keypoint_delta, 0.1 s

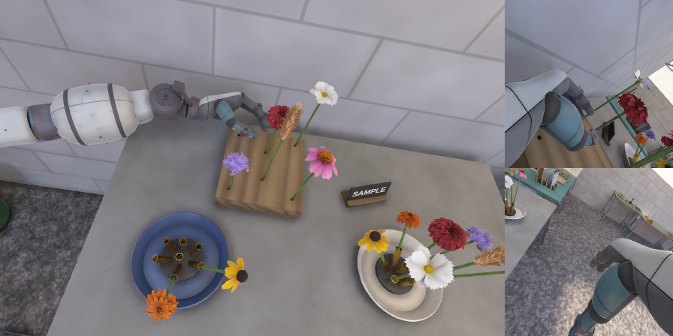R -148 297 -277, 0 100 0, 95 0 -31, 119, tips 21 -14 152, 30 130 154, 6 130 155. L 98 592 489, 78 14 -61, -61 -3 -79, 29, tips 21 -33 153, 30 -83 155, 5 -84 155. Base. Camera 1567, 12 85 52, 99 -14 0

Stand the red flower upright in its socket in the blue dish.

R500500500 L516502488505500507495500494t500497500i500506500m500506500 B500500500
